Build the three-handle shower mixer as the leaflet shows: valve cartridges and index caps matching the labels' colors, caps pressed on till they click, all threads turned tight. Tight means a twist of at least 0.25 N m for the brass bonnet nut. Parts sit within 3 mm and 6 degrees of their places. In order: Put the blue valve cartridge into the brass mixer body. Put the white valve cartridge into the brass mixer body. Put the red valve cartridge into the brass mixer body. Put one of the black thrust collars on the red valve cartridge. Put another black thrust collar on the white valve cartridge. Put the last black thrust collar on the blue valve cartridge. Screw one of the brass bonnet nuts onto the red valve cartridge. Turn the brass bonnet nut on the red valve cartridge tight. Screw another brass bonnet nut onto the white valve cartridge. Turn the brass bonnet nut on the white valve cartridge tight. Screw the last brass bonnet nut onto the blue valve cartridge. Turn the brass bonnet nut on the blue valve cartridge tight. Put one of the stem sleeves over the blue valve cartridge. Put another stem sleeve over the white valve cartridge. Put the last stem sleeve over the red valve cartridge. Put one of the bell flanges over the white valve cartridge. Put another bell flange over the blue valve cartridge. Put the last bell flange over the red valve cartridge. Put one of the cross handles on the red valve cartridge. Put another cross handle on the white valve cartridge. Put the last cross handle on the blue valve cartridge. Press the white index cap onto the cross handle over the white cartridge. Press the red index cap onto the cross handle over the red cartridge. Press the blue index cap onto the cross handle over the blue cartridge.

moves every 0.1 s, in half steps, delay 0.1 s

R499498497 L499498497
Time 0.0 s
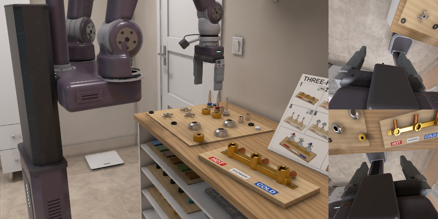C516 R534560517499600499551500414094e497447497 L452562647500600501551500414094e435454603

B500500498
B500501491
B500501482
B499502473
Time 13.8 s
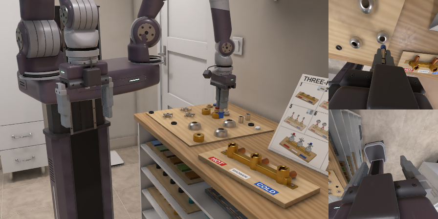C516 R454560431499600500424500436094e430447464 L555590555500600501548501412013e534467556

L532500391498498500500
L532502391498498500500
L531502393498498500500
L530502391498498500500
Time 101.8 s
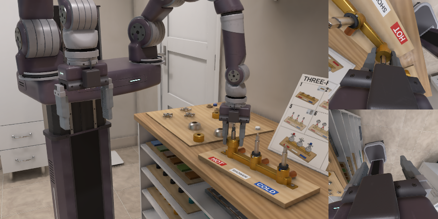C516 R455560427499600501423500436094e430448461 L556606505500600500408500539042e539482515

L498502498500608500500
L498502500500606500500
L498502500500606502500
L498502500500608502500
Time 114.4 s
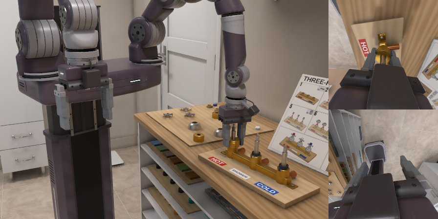C516 R455560427499600501423500436094e430448461 L556607504500600500599500515041e539482514

L500498502500610502500
L500498502500610502500
L500498502500612502500
L500498502500612502500
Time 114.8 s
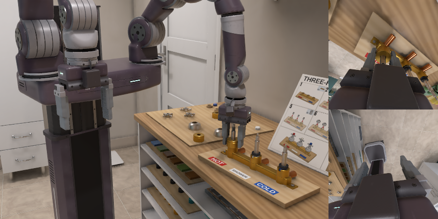C516 R455560427499600501423500436094e430448461 L556607504501600500578499438041e539482514

L500498502500610502500
L500498502500610502500
L500498502500612502500
L500498500500612502500
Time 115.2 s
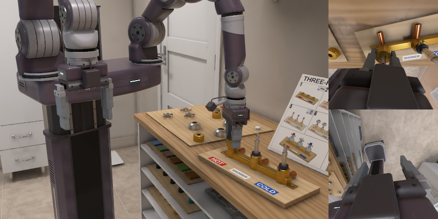C516 R455560427499600501423500436094e430448461 L556607504501600500508500400041e539482514

L500498500500610502500
L500498500500610500500
L500498500500610500500
L500498500500610500500
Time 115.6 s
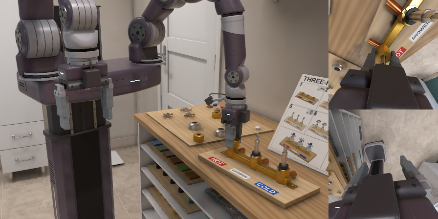C516 R455560427499600501423500436094e430448461 L556607505500600500432500427041e539483515

L500498500500612500500
L500498500500612500500
L500498500500610502500
L498498500500610502500
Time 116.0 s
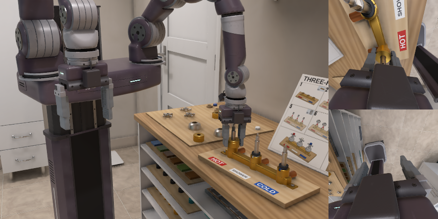C516 R455560427499600501423500436094e430448461 L556607505500600500400500501041e539483514

L498498500500612502500
L498498500500612502500
L498498500500610502500
L498498500500610502500
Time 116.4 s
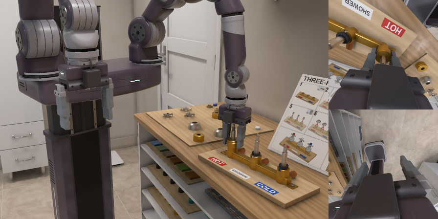C516 R455560427499600501423500436094e430448461 L556607505501600500433500574041e539483514

L498498500500586502500
L498498500500544500500
hold
hold
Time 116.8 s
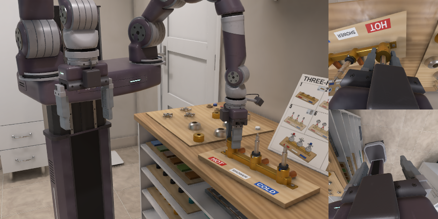C516 R455560427499600501423500436094e430448461 L556607504500600500486500599041e539483514

L498498500500500500512
hold
hold
hold
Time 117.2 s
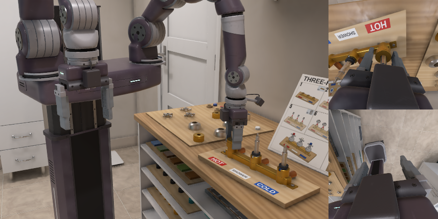C516 R455560427499600501423500436094e430448461 L556607504500600500487500599053e539483514

L498498502500492500500
L498498502500454500500
L498498502500412500500
L498498502500392500500
